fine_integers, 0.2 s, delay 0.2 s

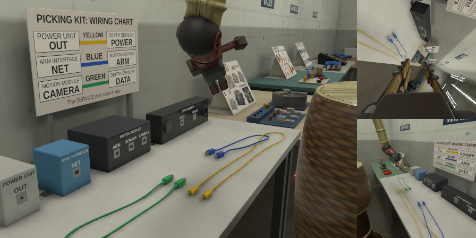R 466 -177 275, 25 -87 -43, 57 -23 79, 38. Base. Camera 95 666 405, 48 -84 -25, -87 -50 1
46575,-17743,27484,18692,7751,-1461,3816,0,0,0

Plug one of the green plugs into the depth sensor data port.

48277,-13956,23698,21476,3639,1229,2838,-2,-1,0
